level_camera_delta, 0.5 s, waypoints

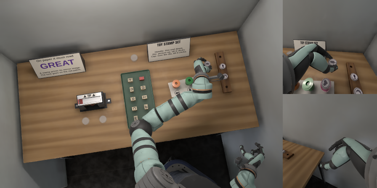R 421 1269 61, -12 71 70, 99 0 17, 32, tips 13 9 104, 12 70 106, 6 37 62. L 267 1283 421, 56 73 38, 59 -3 -81, 14, tips 13 -20 104, 13 -55 106, 6 -38 55. Base. Camera 2205, -2 98 22, 100 2 0

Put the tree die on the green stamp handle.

R500500500500500500501t500500500i500501500m500500500 L430533443500506500486t501489498i502510497m500500498 B500500500
